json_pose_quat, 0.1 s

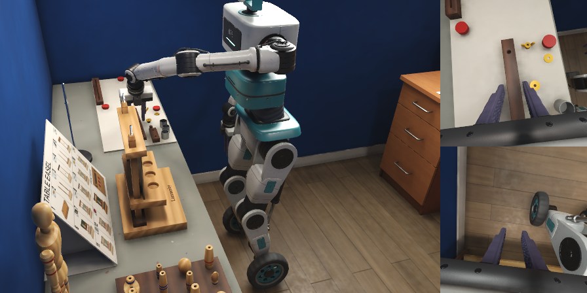R 21 -341 467, 0 0 -100, 0 100 0, 36. L 504 -162 837, 0 -34 -94, -100 -1 0, 43. Base. Camera 661 1472 1728, -26 -80 -54, -95 30 3
{"right": {"position": [0.021, -0.341, 0.467], "rotation": [0.001, -0.001, 1.000, 0.001], "gripper": 0.036}, "left": {"position": [0.504, -0.162, 0.837], "rotation": [0.123, 0.701, -0.692, 0.122], "gripper": 0.043}, "base": [0.000, 0.000, 0.000]}

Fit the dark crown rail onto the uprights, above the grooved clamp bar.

{"left": {"position": [0.505, -0.162, 0.828]}}
